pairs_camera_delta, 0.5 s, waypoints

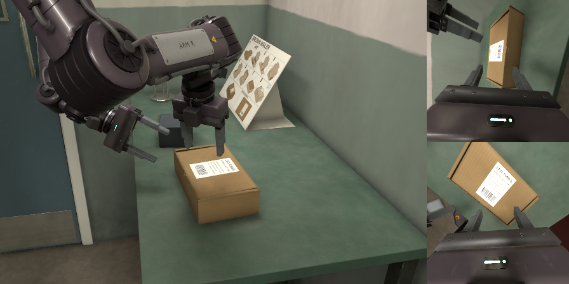R -21 9 869, 7 82 56, 89 20 -41, 70. L -136 7 955, 90 44 4, -44 86 25, 67. Base. Camera 532, 1 -90 -43

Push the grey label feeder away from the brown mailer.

R: position x=-1 y=-1 z=+1 rotation rx=+0.5 ry=+0.3 rz=-0.4 | L: position x=-2 y=-7 z=+1 rotation rx=+0.1 ry=-0.2 rz=+0.0 grip=+2 | base forward=+0 left=+0 turn_left=+0.0
